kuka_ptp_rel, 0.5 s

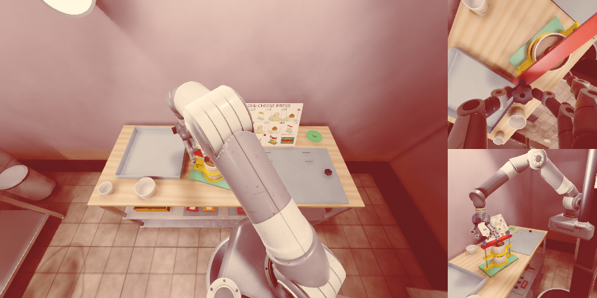R joints -63 45 -14 83 -5 64 158, 438 511 282, 0 0 -100, -64 -77 0, 35, tips 0 -30 175, 30 95 176, 0 28 177, -30 94 176. Torso joints 942. Base. Head 19 55. Camera 8 181 980, 54 19 -82, 33 -94 0

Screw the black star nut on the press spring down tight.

PTP_REL {A1 3.85, A2 -0.56, A3 5.85, A4 -0.05, A5 -5.06, A6 -0.36, A7 -22.16}
GRIP(45.0)
SET_thumb({thumb_x 0.0, thumb_y -12.7, thumb_z 2.2})
SET_middle({middle_x 0.0, middle_y 16.5, middle_z 3.4})
SET_ring({ring_x 0.0, ring_y 1.7, ring_z 0.1})
